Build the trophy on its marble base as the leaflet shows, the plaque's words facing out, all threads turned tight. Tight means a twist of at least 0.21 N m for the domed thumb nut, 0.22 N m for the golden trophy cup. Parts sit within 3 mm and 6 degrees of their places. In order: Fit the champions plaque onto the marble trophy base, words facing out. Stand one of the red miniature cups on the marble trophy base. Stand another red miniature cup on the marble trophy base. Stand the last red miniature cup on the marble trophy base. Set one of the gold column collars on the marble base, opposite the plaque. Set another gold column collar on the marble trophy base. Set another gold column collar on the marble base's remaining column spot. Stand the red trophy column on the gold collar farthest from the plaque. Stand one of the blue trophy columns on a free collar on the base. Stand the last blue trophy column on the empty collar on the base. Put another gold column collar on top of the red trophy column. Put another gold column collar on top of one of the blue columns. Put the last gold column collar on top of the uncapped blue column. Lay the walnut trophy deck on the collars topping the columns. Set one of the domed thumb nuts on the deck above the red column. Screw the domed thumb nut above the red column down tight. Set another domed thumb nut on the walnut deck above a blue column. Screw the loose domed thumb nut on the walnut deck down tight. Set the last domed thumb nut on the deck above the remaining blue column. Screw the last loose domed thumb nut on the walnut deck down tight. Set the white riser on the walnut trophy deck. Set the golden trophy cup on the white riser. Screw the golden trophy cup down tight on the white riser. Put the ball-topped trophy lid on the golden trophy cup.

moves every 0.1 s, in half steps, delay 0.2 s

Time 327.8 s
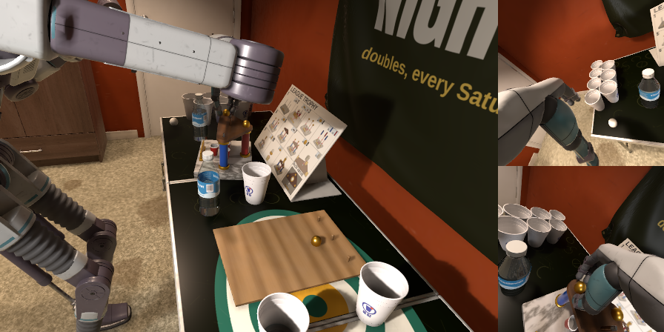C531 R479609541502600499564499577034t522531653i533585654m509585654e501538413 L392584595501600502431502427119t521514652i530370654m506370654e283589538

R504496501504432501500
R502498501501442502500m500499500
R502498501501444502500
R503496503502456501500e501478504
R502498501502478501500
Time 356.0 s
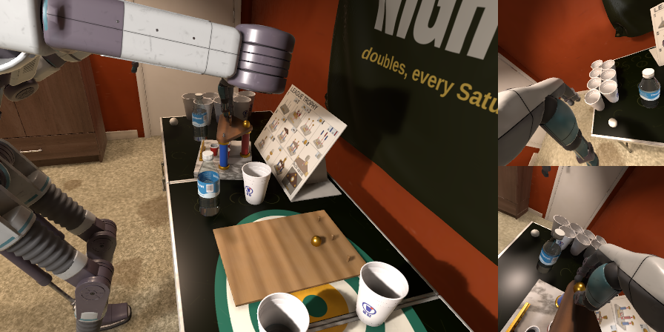C531 R479610541499600501507499600018t521538653i534577655m509576655e504531405 L392584595501600502431502427119t521514652i530370654m506370654e283589538

R499500504501588498500t502517495
R499500504501598498500e469554562
R499498504499608498500m500491497
R499500504499614498500e454542605
R499500504499614498500e452528613
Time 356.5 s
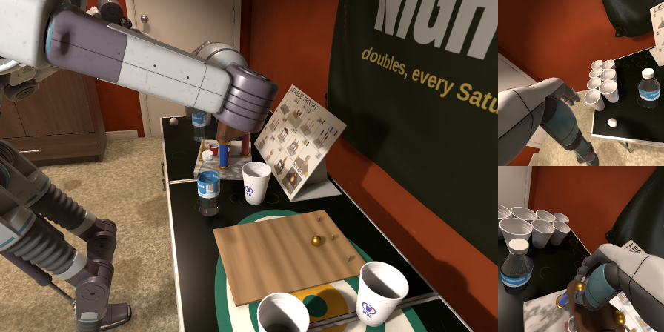C531 R479610541500600502574499567016t522539653i534576654m508576654e497551410 L392584594501600502431502427119t521514652i530370654m506370654e283589538

R499500504497612497500e454502618
R501500504496614499500e462466620
R500500506496604499500e479414613
R501500504496590499500e489386599
R501500502496580499500t501514496i499494499m500493497e485394583
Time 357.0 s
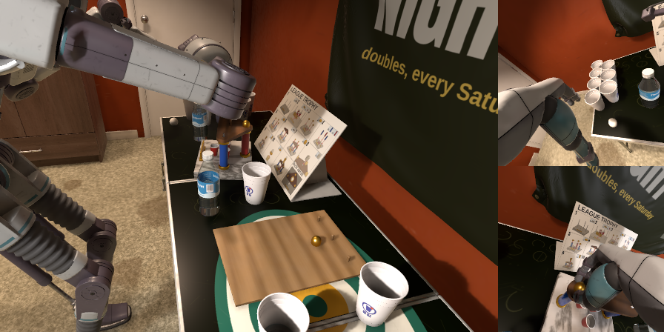C531 R479610542500600501596500472016t521539653i534576654m508576655e486556437 L392584594501600502431502427119t521514652i530370654m506370654e283589538

R501498502498556499500t501505499i499498500m500497499e485434556
R501498502498528499500t500499500i500501500m500500499
R502500501498506501500m500500499e497488510
R500500500499490502500t501499500m500500499e505492497
R500500500499452502500t501499500i500501500m500501500e519514466
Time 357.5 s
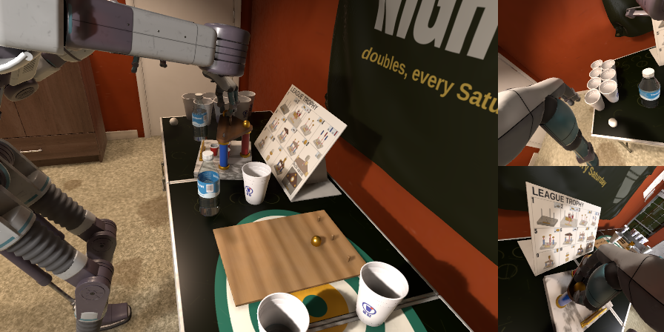C531 R479610542502600499571498430019t520538653i534577654m508577655e483536454 L392584595501600502431502427119t521514652i530370654m506370654e283588538

R498502499500412500500t501498500i500503500m500502500e535530431
R499500498500390500500t500494500i500507500m500507500e541546404
R499500498502386501500m501508500e538560386
R501500498502388501500e538548380
R501500496502388499500m501501500
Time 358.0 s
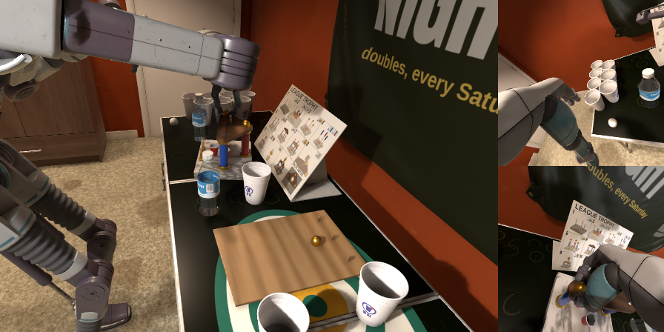C531 R479610542501600499599499487028t521534653i534582654m508582655e489541442 L392584595501600502431502428119t521514652i530370654m506370654e283589538

R501500496502388501500m500499500
R501500498501386502500e543452398
R501500498503394503500e534446416
R501498496503404503500
R503500497503414505500
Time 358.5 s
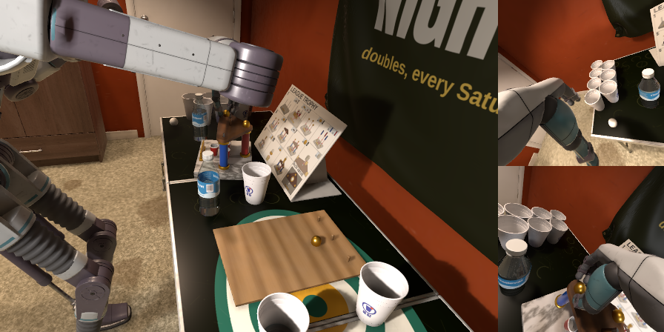C531 R479610542502600499563499578033t521531653i534585654m509585655e500541415 L392584595501600502431502427119t521514652i530370654m506370654e283589538

R502502501501428504500e514448481
R504500501501440504500
R501498502501446504500
R504498501501452504500
R504498501501470504500
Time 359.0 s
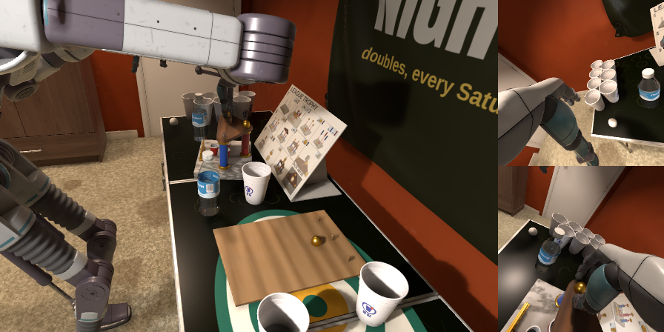C531 R479610541501600501499499600033t521531653i534585654m509585655e504527407 L392584595501600502431502427119t521514652i530370654m506370654e283589538

R502500501499488502500e501494504
hold
hold
hold
hold
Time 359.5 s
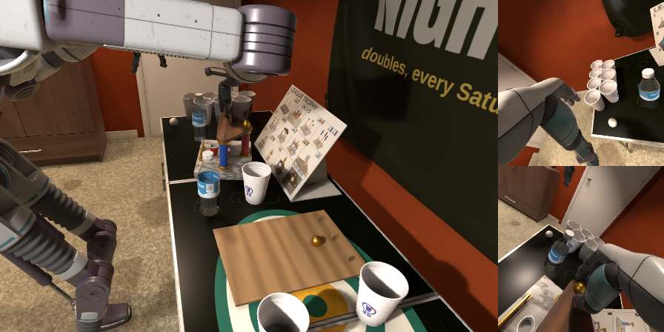C531 R479610541500600501480499598033t521531653i534585654m509585655e505523408 L392584595501600502431502427119t521514652i530370654m506370654e283589538

R500500500499496502500t500503500i499498500m500496500
R498500499500494500500t500506500i499495500m500493500
R498500499500500500500t500509500i500491500m500490500
R498500499500508500500t500509500i500490500m500495500
R500502500500528500500t500498500i500496500e499522489
R498502499500546500500t501500500i500501500m500498499e494562479
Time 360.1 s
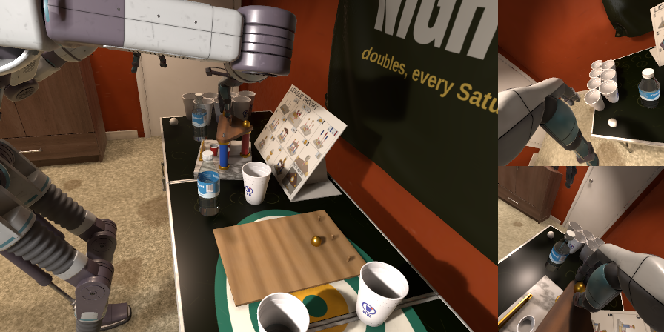C531 R479610541500600501479499598023t521536653i534580654m509579655e505524408 L392584595501600502431502427119t521514652i530370654m506370654e283589538

R498502499500556500500t501507498i499499499m500495498e486594477
R500500500500560500500t502515496i499496498m500492497e477606485
R500502500501572498500t502519495i499492498m499490496
R500500500501582498500
R499500502501594498500m499489496
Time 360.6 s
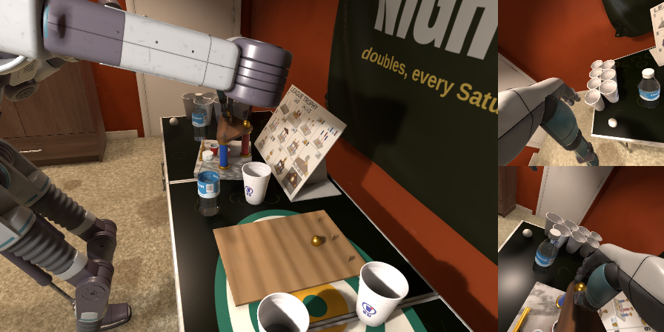C531 R479610541499600501517499598019t521538653i534576654m509578655e502540404 L392584595501600502431502427119t521514652i530370654m506370654e283589538

R499500502499604498500t501516495e463554575
R501500502499612498500e457548596
R499502502499614498500e453532609
R499502502497614497500e449520614
R499500502496614499500e458484619
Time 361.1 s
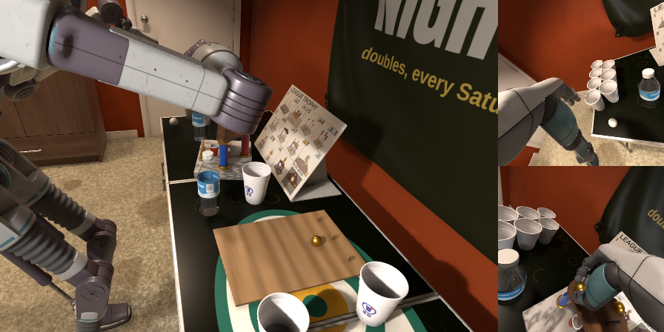C531 R479610542500600502586499551017t522538653i534575654m509577655e494556417 L392584595501600502431502427119t521514652i530370654m506370654e283588538

R498502501496610499500e473436617
R498502501496596499500e489394605
R498500499496586499500e489386593
R499500498496568501500t500509498i499496499m500494498e486416569
R498500499498542501500t500501500i500499500m500499500e488456540
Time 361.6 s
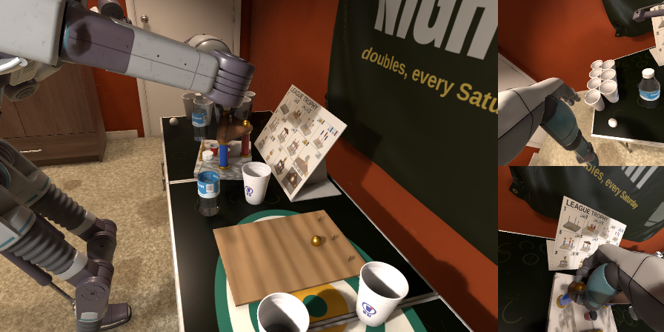C531 R479610542501600501590499457017t522539653i534575654m509578655e485547445 L392584595501600502431502427119t521514652i530370654m506370654e283588538

R498500499t500499500i500501500m500501500
R499500498498500501500
R498502499498472501500t500499500i500501500m500500499e509504484
R498502499499430502500i500501500m500501500e526518449
R497500497499398502500t499496500i500504500m500505500e540536414
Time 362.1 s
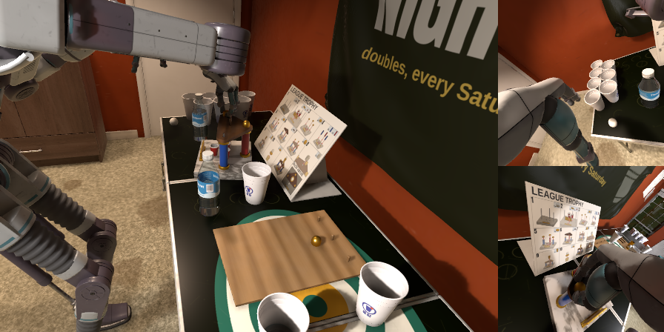C531 R479610542502600499572498430021t522537653i535577655m509579655e483536454 L392584594501600502431502427119t521514652i530370654m506370654e283589538

R499498496500386500500t499495500i499507500m500507500e540558393
R499500498502384501500m500506499e538562382
R501498498502386499500m500502500e542526381
R501498498502388499500i500501500
R501500496502386501500e545458392
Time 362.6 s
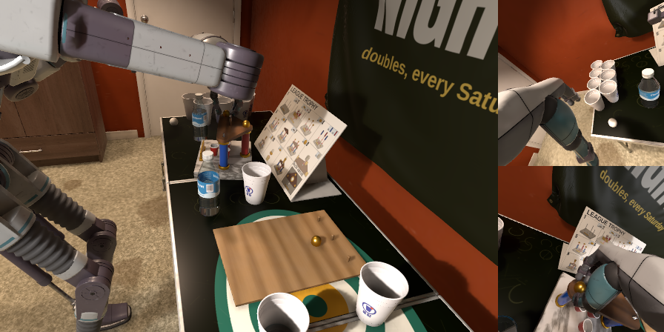C531 R479610542501600499600499507032t522532653i534584655m509586655e492546433 L392584594501600502431502428119t521514652i530370654m506370654e283589538

R501498496503388503500m500499500e539446403
R503498497503398503500
R502500499503408505500e524446449
R502500501501420504500
R504498501501434502500
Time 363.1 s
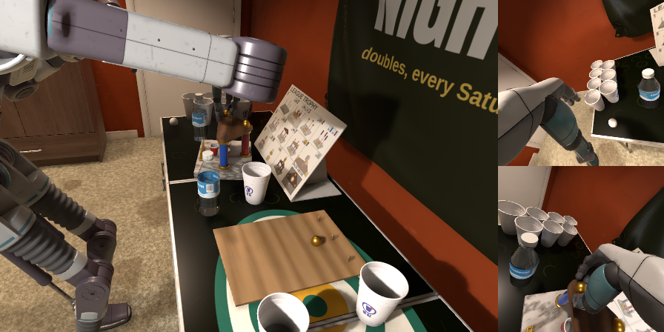C531 R479610541502600500549499587033t522532653i534585655m509585655e502536410 L392584594501600502431502427119t521514652i530370654m506370654e283589538

R502498501503442503500
R504498499501446502500
R504498501501458502500e502476509
R501498502501478502500
hold
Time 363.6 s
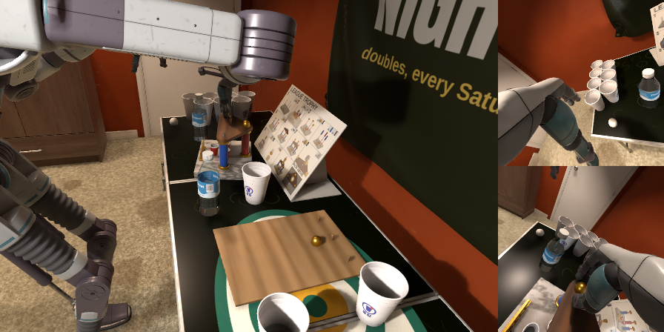C531 R479610541501600501490499600033t522532653i534585655m509585655e505524407 L392584595501600502431502427119t521514652i530370654m506370654e283589538

hold
hold
R502500501500496500500t500503500i500496500m500496500
R502500501500494500500t500507500i500493500m500492500
R500500500500500500500t500510500i500490500m500489500
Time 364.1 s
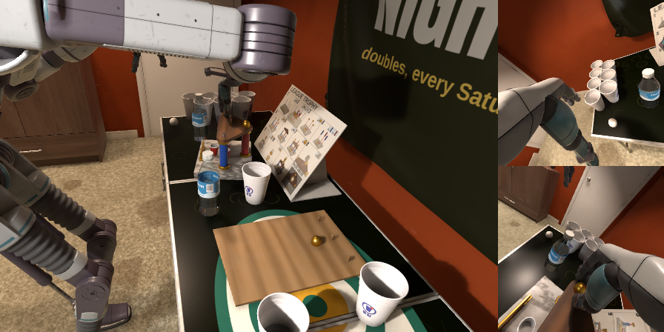C531 R479610541500600502481498598033t522532653i534585655m509585655e505523408 L392584595501600502431502427119t521514652i530370654m506370654e283589538

R498500499500508500500t500504500i500494500m500494500
R498500499500528500500t500500499m500498500e499520489
R498502499499546502500t501506498i499498499m500497498e494560479
R498502499500556500500t502514496i499495498m500494496e486594477
R498502499500560500500t502519495i499493497m499491495e477606485
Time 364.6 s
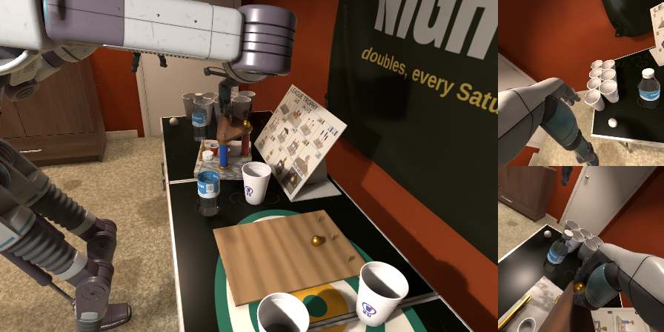C531 R479610541500600501487499599020t521536654i534577655m509577656e505525407 L392584595501600502431502427119t521514652i530370654m506370654e283589538

R498500499500572500500m499491496
R499500502501582498500m499490497
R499500504499594498500t502515496i498493498
R499500504499606498500e463558575
R499500504499612498500
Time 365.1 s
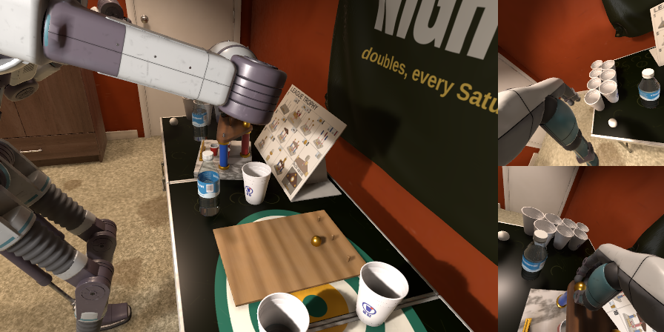C531 R479610541499600501545499589016t522539653i534576654m508577654e500547406 L392584595501600502431502427119t521514652i530370654m506370654e283588538

R499500502499612498500e453534607
R498500501499612498500e451518615
R497500503497614497500e457484621
R497500503496610499500t499516495e471440619
R499500502496598499500e487396607
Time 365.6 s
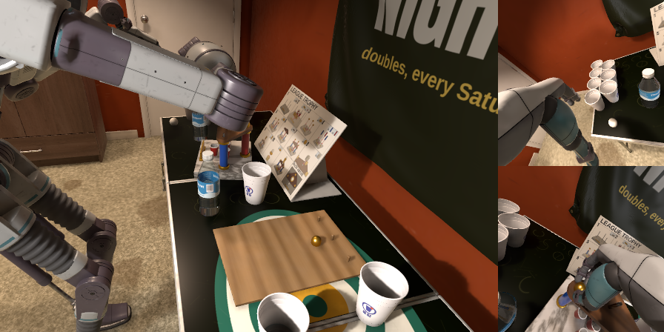C531 R479610542500600502599500513016t523539653i534576654m508576655e489558428 L392584595501600502431502427119t521514652i530370654m506370654e283588538

R499500502496586499500e489386593
R500500500496570499500t500508498i499496499m500495498e485414571
R500500500498542501500t501501500i500499500m500499500e488456540
R498500499498516501500t501500500i500501500m500501500
R499500498498500501500t501499500
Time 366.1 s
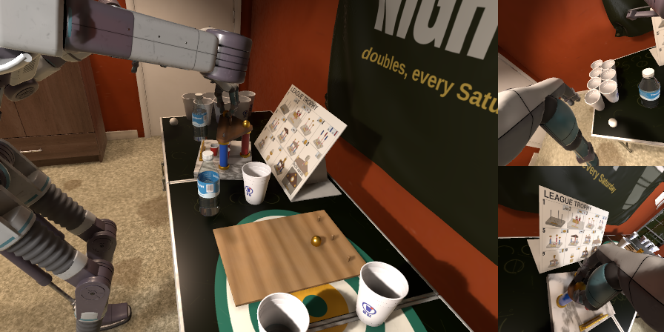C531 R479610542502600500576499435017t522539653i534576654m508577655e484538452 L392584595501600502431502427119t521514652i530370654m506370654e283588538

R499500498500474500500t501499500i500501500e511504484
R498500499500430500500i500501500m500501500e528518448
R499502498500398500500t500496500i499504500m500504500e540536416
R499500498500386500500t500494500i499507500m500508499e540556393
R499500498502386501500t499495500m501507499e538560382
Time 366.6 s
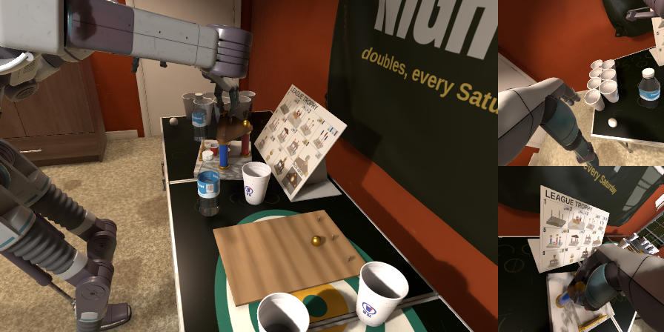C531 R479610542501600499585499448021t523537653i534578655m508579655e486538450 L392584595501600502431502427119t521514652i530370654m506370654e283589538

R501500498502388501500i500503500m501503499e542528381
R503498497502388501500
R501500496502386501500m500498500e545458392
R501498496503390503500e539446405
R501500496503400503500
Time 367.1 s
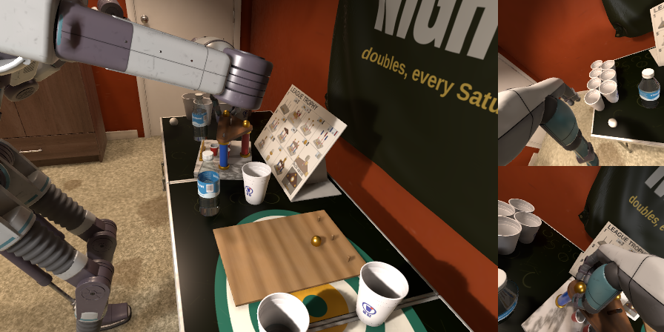C531 R479610542502600499589499546033t522532653i533585655m509586654e497545423 L392584595501600502431502427119t521514652i530370654m506370654e283589538

R502500499503408505500e524446449
R504500501503420505500
R506498502503434503500
R502500501501444502500
R502500499499446504500
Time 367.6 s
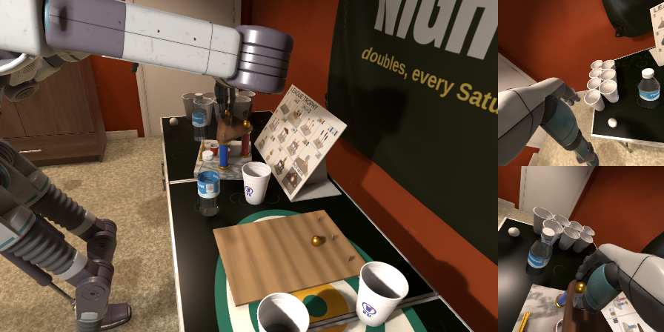C531 R479610541502600500521499598032t522532653i533585655m509585654e504530407 L392584594501600502431502427119t521514652i530370654m506370654e283589538

R504498501501458504500e501474511
R503498503501480502500
hold
hold
hold
